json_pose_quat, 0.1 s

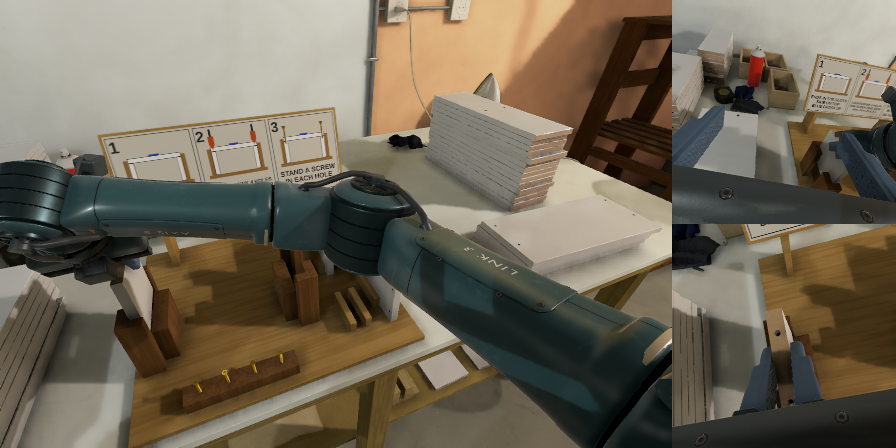R 555 121 188, 57 0 -82, 1 -100 0, 15. L 445 301 344, 94 -19 -30, -19 -98 3, 110. Base. Head -22 36. Camera 111 -33 512, 76 -30 -58, -37 -93 0
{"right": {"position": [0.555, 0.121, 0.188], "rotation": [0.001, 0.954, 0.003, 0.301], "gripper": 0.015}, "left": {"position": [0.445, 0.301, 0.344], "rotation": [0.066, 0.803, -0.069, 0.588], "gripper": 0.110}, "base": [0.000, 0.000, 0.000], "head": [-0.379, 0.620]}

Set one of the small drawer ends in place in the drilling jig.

{"right": {"position": [0.556, 0.121, 0.156], "rotation": [0.001, 0.954, 0.004, 0.300], "gripper": 0.000}, "head": [-0.379, 0.621]}
